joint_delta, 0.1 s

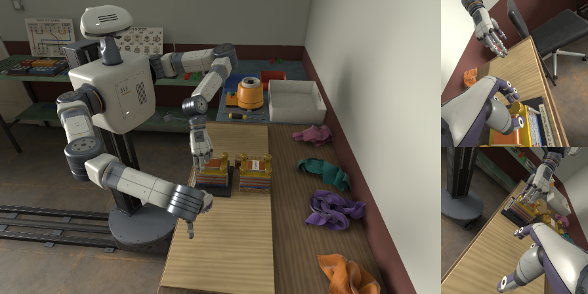R joints 92 34 -94 39 129 -100 -106, 628 -298 143, 0 1 -100, -41 91 1, 96, tips 15 -10 123, 24 103 125, 6 105 125, -10 40 66, -21 39 60. L joints 103 18 -105 106 70 -49 51, 494 -82 132, 0 1 -100, -67 74 1, 34, tips 15 -22 124, 23 -72 125, 6 -72 125, -10 -41 65, -22 -39 59. Torso joints 614. Base. Camera 963 -698 807, -41 68 -61, 86 50 -2

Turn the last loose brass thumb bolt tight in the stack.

R499502500502500501499500t500500500i500502500m500500500r500500500l500500500 L480453532514402318785501t500500500i501500500m500500500r500500501l500500500 B500500500
